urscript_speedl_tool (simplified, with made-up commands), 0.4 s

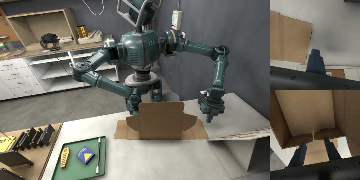R -38 627 493, 0 100 -2, -5 -2 -100, 44. L 391 655 488, 0 99 -14, 100 -1 -7, 0. Base. Camera 711, -6 61 79, 100 10 0

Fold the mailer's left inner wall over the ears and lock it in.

right: speedl(in_tool([0.000, 0.000, 0.000, 0.00, 0.00, 0.00]), a=5)
right: rq_move(149)
left: speedl(in_tool([-0.045, 0.000, 0.035, 0.00, 0.00, 0.00]), a=5)
left: rq_move(255)
set_base([0.000, 0.000, 0.000])
